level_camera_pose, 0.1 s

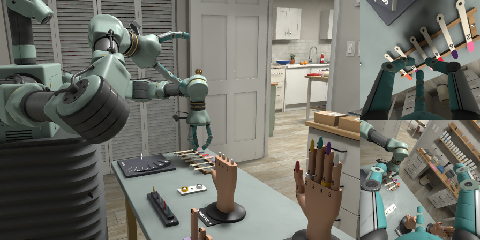R -22 23 914, 65 29 71, 76 -13 -64, 142, tips 0 -82 147, 71 41 147, -71 41 147. L 65 366 1175, 0 100 -2, -31 2 95, 26, tips 0 21 147, 18 -10 147, -18 -10 147. Base. Camera 1201, -1 21 98, 100 3 0
R494506479565529571576487436142t500500500i500500500m500500500 L516592544500600498469502595026t500500500i500500500m500500500 B500500500

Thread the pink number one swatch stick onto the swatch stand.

R494506479565529571576486436142 L517596545500600500464500593026t500501500
